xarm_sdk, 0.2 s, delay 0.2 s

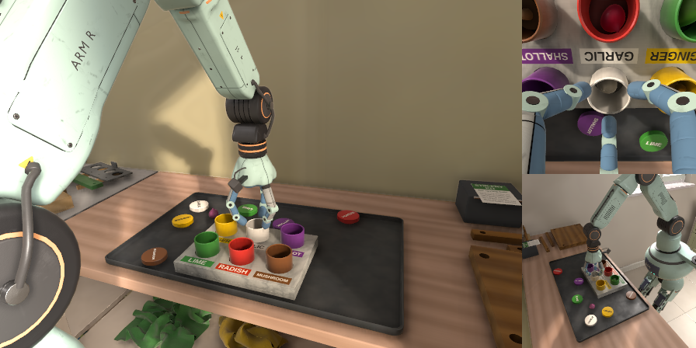R 466 -23 919, 0 0 -100, 50 87 0, 44, tips 0 -30 147, 27 16 146, -25 15 147. Base. Camera -128 -295 1267, 86 37 -35, 38 -92 -5
arm.set_servo_cartesian([465.9, -23.1, 919.0, 179.8, 0.2, 150.0])
arm.set_gripper_position(263)
arm.move_thumb(0.0, -30.0, 146.5)
arm.move_index(26.6, 15.5, 146.4)
arm.move_middle(-25.2, 14.7, 146.8)
base.move(0.0, 0.0, 0.0)

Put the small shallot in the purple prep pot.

arm.set_servo_cartesian([470.9, -13.3, 930.6, 179.8, 0.2, 150.0])
arm.set_gripper_position(281)
arm.move_thumb(0.0, -31.6, 146.5)
arm.move_index(27.1, 15.3, 146.2)
arm.move_middle(-27.0, 15.6, 146.7)
base.move(0.1, 0.0, 0.0)
